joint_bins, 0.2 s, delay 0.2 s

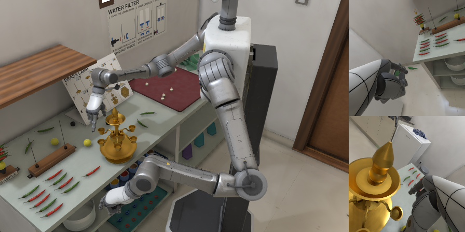R joints 44 13 -44 83 56 -73 -26, 621 55 184, -4 -7 -100, 17 98 -7, 73, tips 9 -10 133, 16 112 134, 7 46 85, -11 43 71. L joints -31 39 20 126 39 -63 12, 344 563 204, 0 0 -100, -99 -17 0, 0, tips 27 -85 102, 31 -119 131, 6 -43 70, -11 -41 64. Torso joints 915. Base. Camera 26 1246 1189, 14 -79 -60, -98 -20 2

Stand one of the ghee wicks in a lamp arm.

122 136 129 141 128 125 128 154 129 136 129 128 123 129 128 128 128 128 128 128 128 128 128 129 128 128 128 0 128 128 128 128 128 128 128 128 128 128 128 128 128 128 128 128
